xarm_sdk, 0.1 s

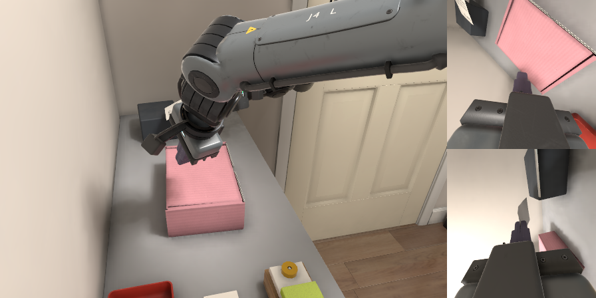R 456 -373 135, 99 0 -14, -14 0 -99, 0. L 538 -77 146, 17 -53 -83, -30 78 -56, 0. Camera 581 469 497, -18 -83 -52, -98 21 0
right.set_servo_cartesian([455.5, -372.7, 134.7, -97.9, 0.1, -90.2])
right.set_gripper_position(3)
left.set_servo_cartesian([537.6, -77.1, 145.9, -146.3, -1.4, -159.9])
left.set_gripper_position(0)

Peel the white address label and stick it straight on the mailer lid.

right.set_servo_cartesian([454.1, -316.9, 134.1, -97.9, 0.0, -91.9])
right.set_gripper_position(1)
left.set_servo_cartesian([537.5, -77.3, 146.0, -146.2, -1.4, -159.9])
